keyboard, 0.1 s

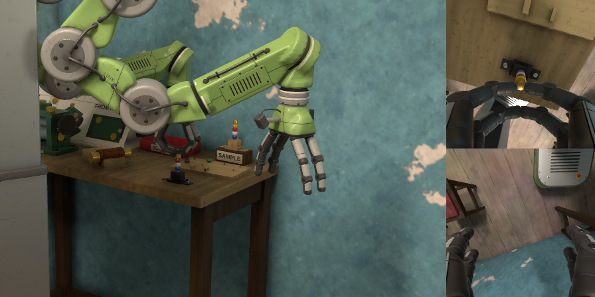R 146 414 1431, 0 100 0, -60 0 80, 126, tips 18 -74 147, 18 74 147, -18 74 147, -18 -74 147. L -108 496 1893, 0 100 0, 97 0 -26, 7, tips 18 11 131, 18 -12 131, -18 -5 131, -18 6 131. Base. Camera 1395, 1 24 97, 100 -3 0

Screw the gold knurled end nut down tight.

L> a3 f1 w2 e12 x7
